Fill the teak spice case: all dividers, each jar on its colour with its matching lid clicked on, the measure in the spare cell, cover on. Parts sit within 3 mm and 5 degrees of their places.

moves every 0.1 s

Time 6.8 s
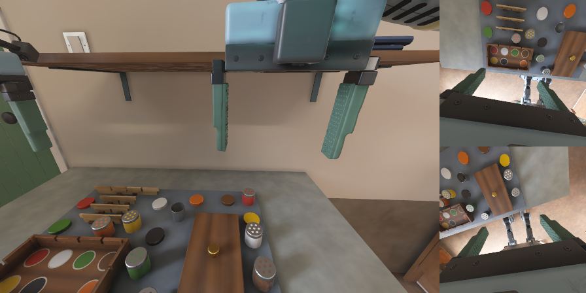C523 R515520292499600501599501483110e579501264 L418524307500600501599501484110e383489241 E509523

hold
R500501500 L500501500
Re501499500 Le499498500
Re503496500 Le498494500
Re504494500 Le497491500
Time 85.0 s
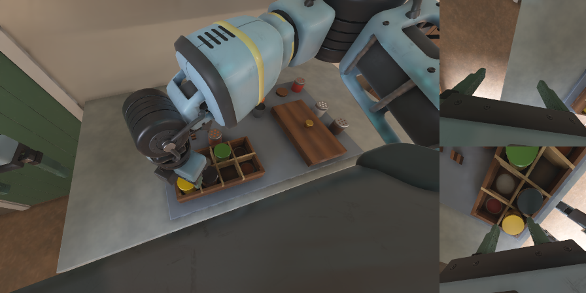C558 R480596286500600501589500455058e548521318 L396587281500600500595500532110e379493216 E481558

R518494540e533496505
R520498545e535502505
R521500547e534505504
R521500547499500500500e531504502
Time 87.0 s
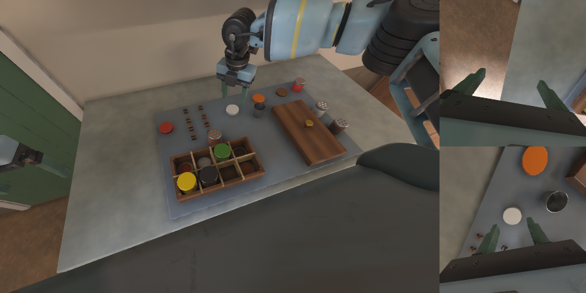C558 R512601360500600500589500455058e577530321 L396587281500600500595500532110e378493216 E481558

R499533501
R500523500
R500512500
R500504500
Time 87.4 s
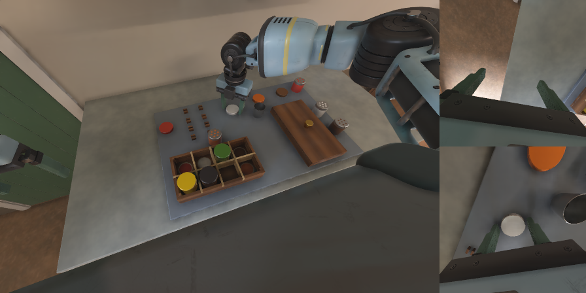C558 R512612360500600500589500455058e576536321 L396587281500600500595500532110e378493216 E481558

hold
R500500500500500500479
hold
hold
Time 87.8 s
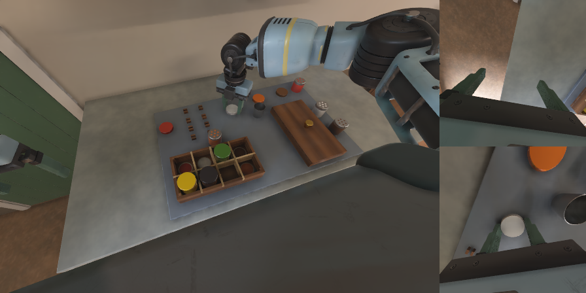C558 R512612360500600500589500455048e576536321 L396587281500600500595500532110e378493216 E481558

hold
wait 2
R500494500
R501486500
R506473499
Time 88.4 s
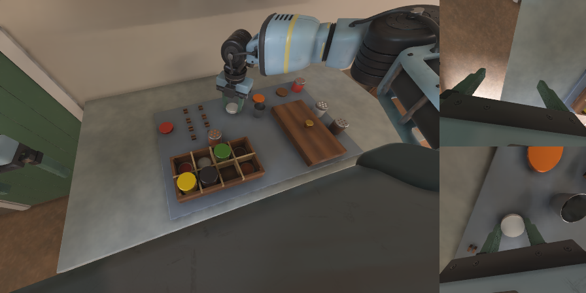C558 R512609360500600500589500455048e576535321 L396587280500600500595500532110e378493216 E481558

R514465499
R528465499
R541473499e537484489 Le500500500
R549484499e542490486
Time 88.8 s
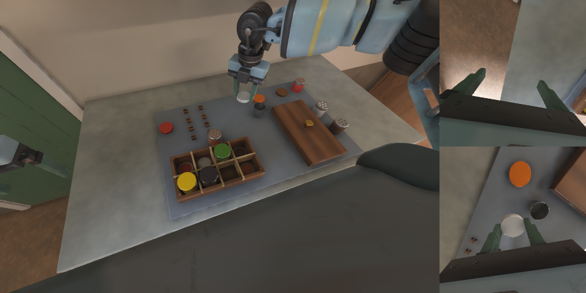C558 R524595360500600501589500455048e588527318 L396587281500600500595500532110e379493216 E481558

R552493499e542496484
R554498499
R553499498
R553500498
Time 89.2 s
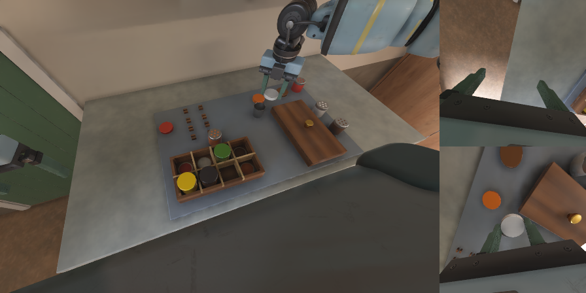C558 R547593359500600500589500455048e606527310 L396587280500600500595500532110e378493216 E481558

R554500499500500500500
R554500499
R553500499
R553500499e526503476
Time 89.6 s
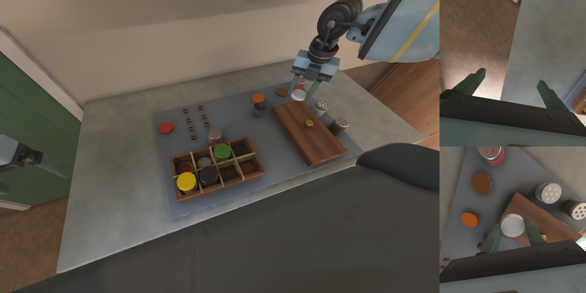C558 R571593359500600500589500455048e621530300 L396587280500600500595500532110e378493216 E481558

R552500499e523502477
R547500499
R539501498
R522501499500500500500
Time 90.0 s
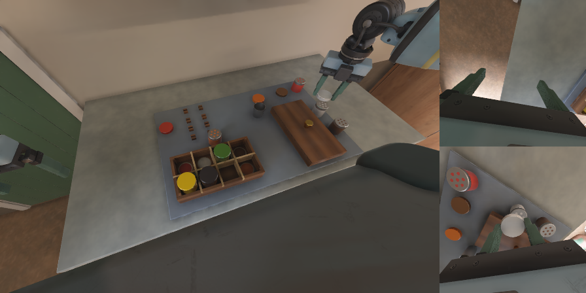C558 R592593359500600500589500455048e630532291 L396587281500600500595500532110e378493216 E481558

R507500500
hold
R500500500
R500502500
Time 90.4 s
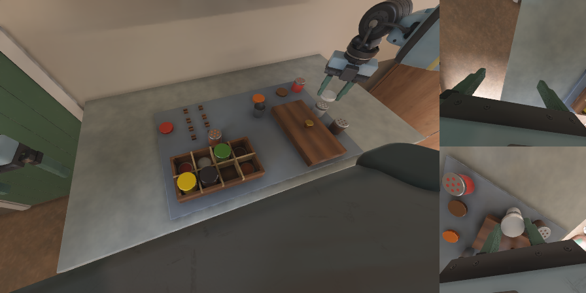C558 R594593359500600500589500455048e631532290 L396587281500600500595500532110e379493216 E481558

R499509497
R498517495
R499519497
R499516500
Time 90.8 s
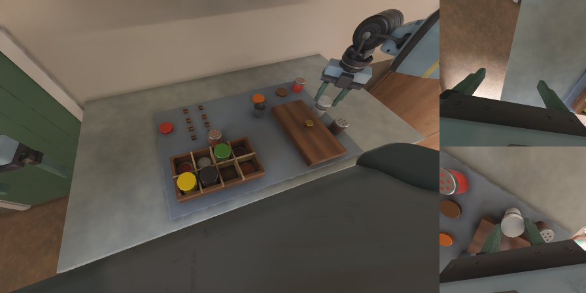C558 R594599357500600500589500455048e631534290 L396587281500600500595500532110e378493216 E481558

R499512501
R500510500
R500511500
R500515500
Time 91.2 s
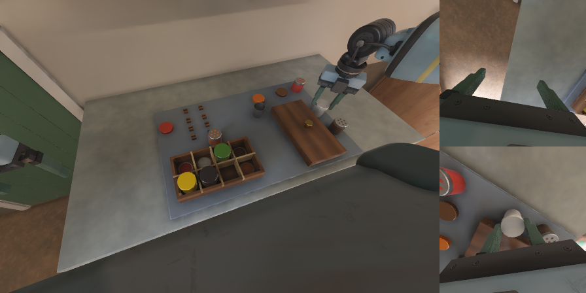C558 R594602358500600501589500455048e631535291 L396587281500600500595500532110e379493217 E481558

R501515500
hold
hold
R501507499
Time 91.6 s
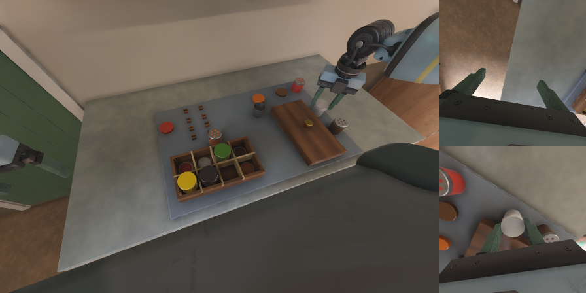C558 R594602358500600501589500455048e631535291 L396587281500600500595500532110e379493217 E481558

R501500499
R500494500
R500487500
R500480500
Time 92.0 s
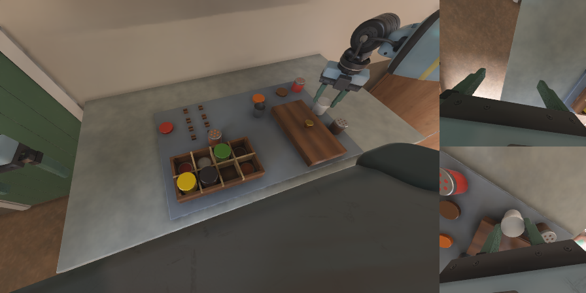C558 R593600357500600500589500455048e631534290 L396587280500600500595500532110e378493216 E481558

R499477499
R491472495e499491499
R481469490e499488499
R468477483
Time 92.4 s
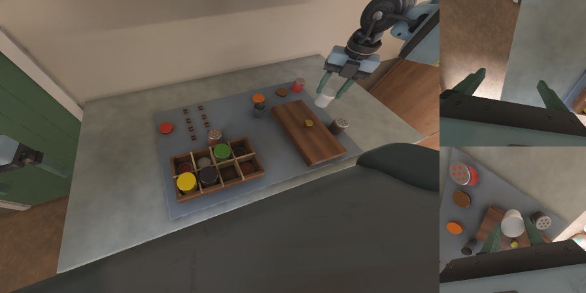C558 R589588355500600501589500455048e631531289 L396587281500600500595500532110e378493216 E481558

R459489478
R455496476
R453499476
R453500476
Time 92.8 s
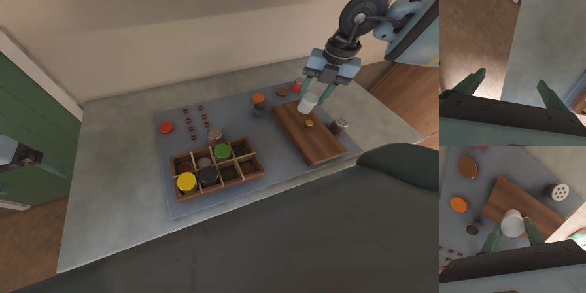C558 R567585343500600500589500455048e628529293 L396587280500600500595500532110e378493216 E481558

R453501476e483490516
R453500476500500500500
R453499476
R453500476
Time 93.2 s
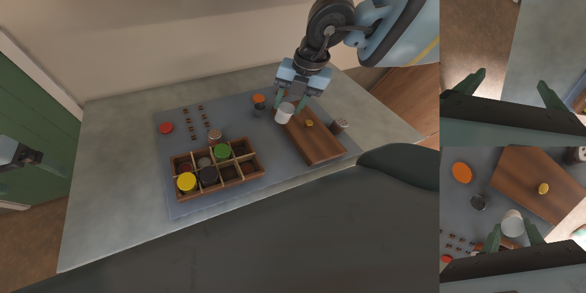C558 R546585332500600500589500455048e619525301 L396587280500600500595500532110e379493216 E481558

R454501476
R454500476e467489520
R453500476e462488520
R453499476e459490519
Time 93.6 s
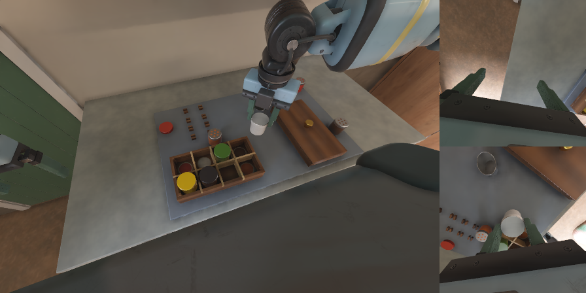C558 R525585321500600500589500455048e604521310 L396587280500600500595500532110e379493216 E481558

R453500476e456491517
R453500476
R453499476
R453499476
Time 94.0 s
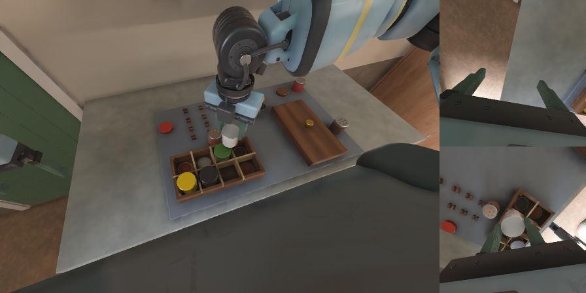C558 R507584312500600500589500455048e584517317 L396587280500600500595500532110e379493216 E481558

R455501477
R460504480501500500500e455496503
R468506483e463498501
R482504490e480500500
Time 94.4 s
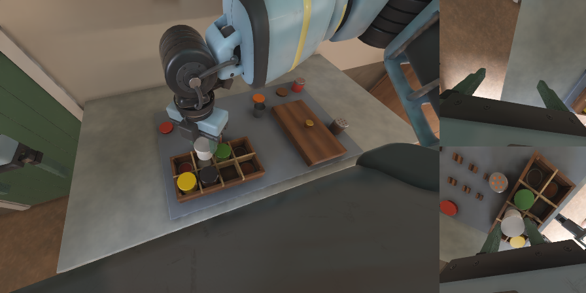C558 R489586302500600500589500455048e564517319 L396587281500600500595500532110e379493216 E481558

hold
R500500500
hold
hold
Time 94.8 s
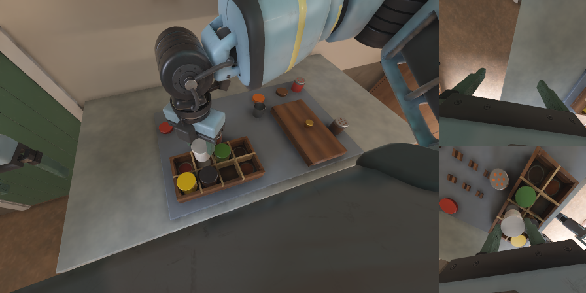C558 R488586302500600500589500455048e562516319 L396587280500600500595500532110e378493216 E481558

R500516501
R500531501
R500531500
R499523500
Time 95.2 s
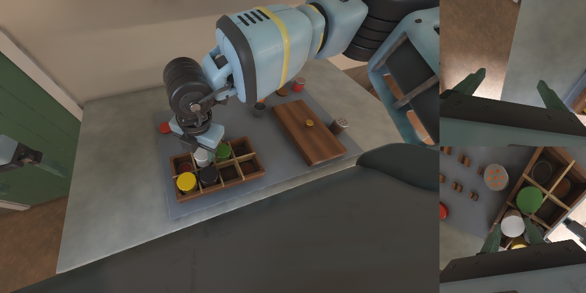C558 R488596302500600500589500455048e561522320 L396587280500600500595500532110e379493216 E481558

R500514500
R500506500500500500510
R500502500
hold
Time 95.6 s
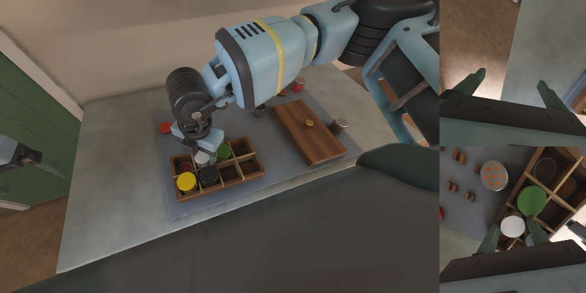C558 R488600302500600500589500455058e560525320 L396587280500600500595500532110e378493216 E481558

hold
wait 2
R500493500
R502486502e503489498
R509485512500504500500
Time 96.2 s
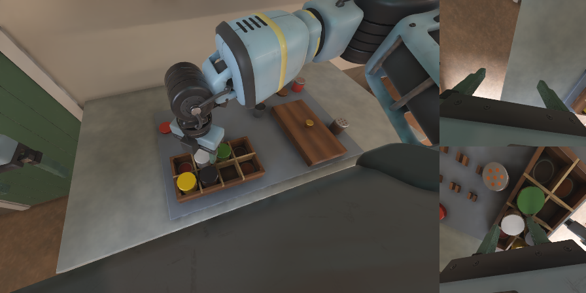C558 R488597302500600500589500455058e561522320 L396587280500600500595500532110e379493216 E481558

R517488524500507500500
R524493534499509500500
R527497539499509500500
R529500540500509500500
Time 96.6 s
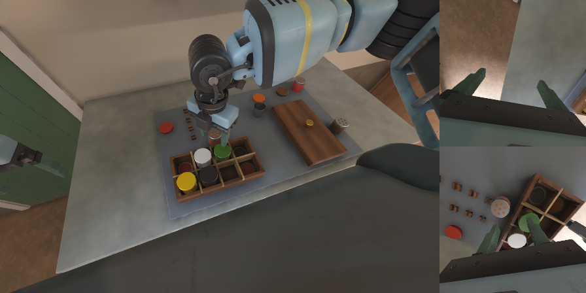C558 R498594316500600499583500444058e573522320 L396587280500600500595500532110e378493216 E481558

R529501540500509500500e529500496
R528500540500509500500
R528499540500508500500
R529501539500508500500
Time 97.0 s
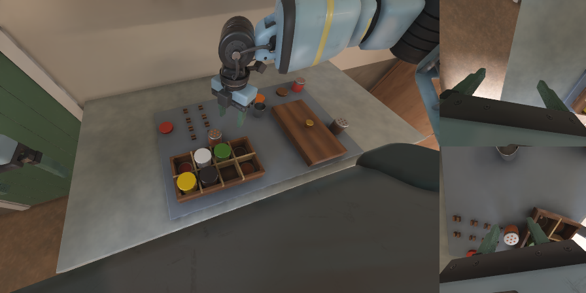C558 R510594334500600499575500434058e585523318 L396587280500600500595500532110e379493216 E481558

R528501540501509500500
R528500540501509499500
R528500540500509499500
R528500540500509500500e505502499
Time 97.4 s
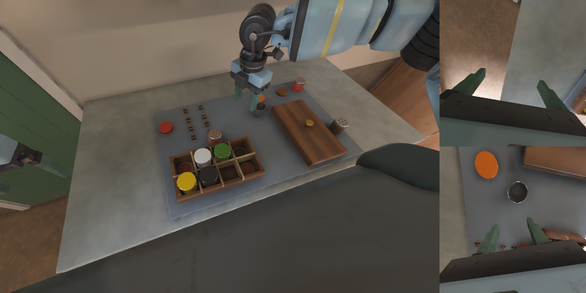C558 R523594352500600500565499424058e591526317 L396587280500600500595500532110e379493216 E481558

R528500540500508500500
R527499540500508500500
R527502538500509500500
R522507532501509500500
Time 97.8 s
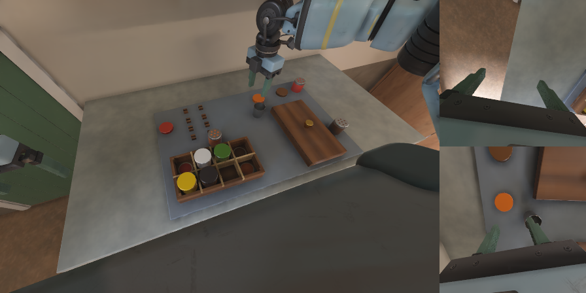C558 R534594368500600499556499417058e591528317 L396587281500600500595500532110e378493216 E481558

R516513524501508500500
R508509513501505500500
R503503504
hold
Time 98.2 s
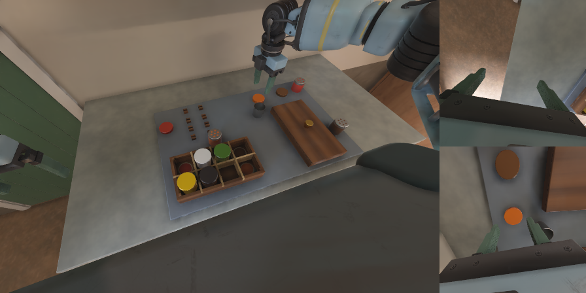C558 R540598377500600500547500412058e589531318 L396587280500600500595500532110e378493216 E481558

R500500500
R500503500
R499517499
R498531498
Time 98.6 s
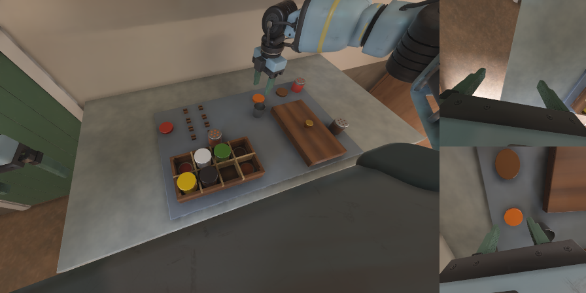C558 R540599377500600500548500412058e589532318 L396587281500600500595500532110e378493216 E481558

R499532499
R500524500
R500512500
hold
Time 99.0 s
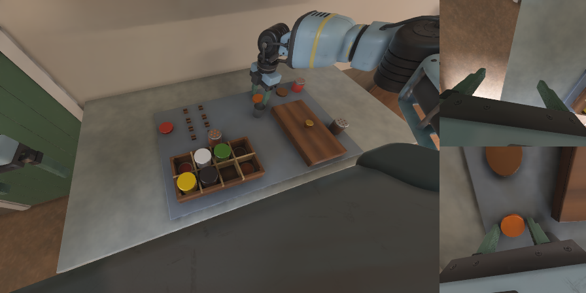C558 R540612376500600500548500412058e588537319 L396587280500600500595500532110e378493216 E481558

R499500500
R500500500500500500479
R500500500
hold
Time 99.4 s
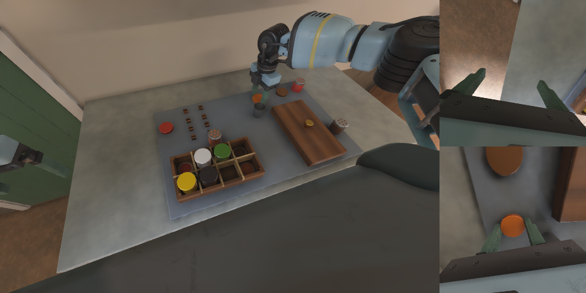C558 R540612376500600500548500412048e588537319 L396587281500600500595500532110e378493216 E481558

hold
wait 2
R500494500e500494500
R499486499e500489500
R497475496500501500500
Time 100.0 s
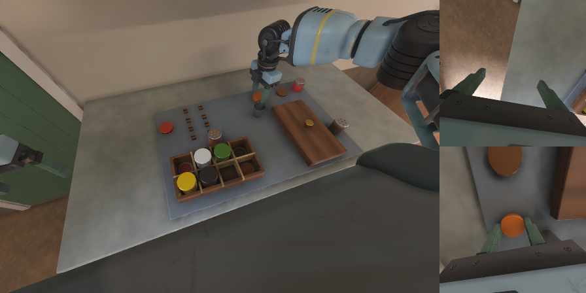C558 R539609376500600500548500412048e588535319 L396587280500600500595500532110e378493216 E481558

R493466491
R484466481500501500500
R476473471500502500500
R472483465
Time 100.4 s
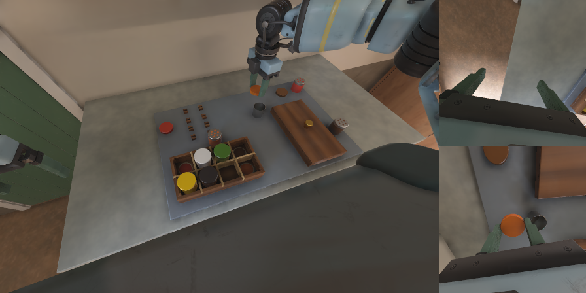C558 R533595368500600500546501411048e590528317 L396587281500600500595500532110e378493216 E481558

R469491463500502500500
R468496461
R467499461499501500500e488492502
R467500462499502500500
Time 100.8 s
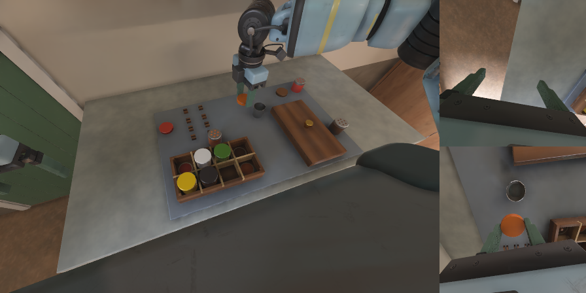C558 R519593351500600500543500410048e588524317 L396587280500600500595500532110e378493216 E481558

R467500461500502500500
R468500461500501500500
R469500462500501500500
R471500466500502500500e476495503
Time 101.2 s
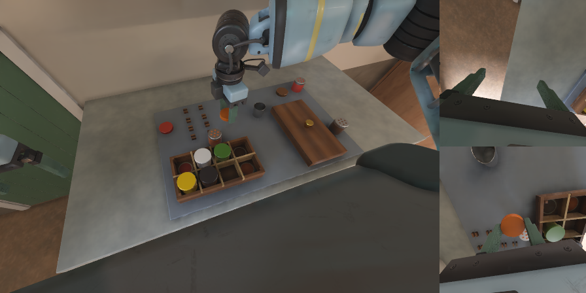C558 R504592333500600500541500409048e579522319 L396587280500600500595500532110e378493216 E481558

R476501472e478495502
R487501484e487498501
Re497499500
R500499500
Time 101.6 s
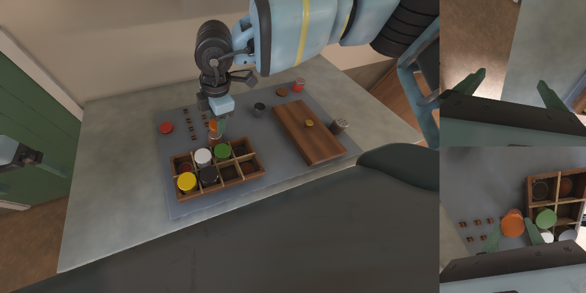C558 R498593326500600500540500408048e573520319 L396587281500600500595500532110e379493216 E481558

hold
R500500500
hold
R498505498
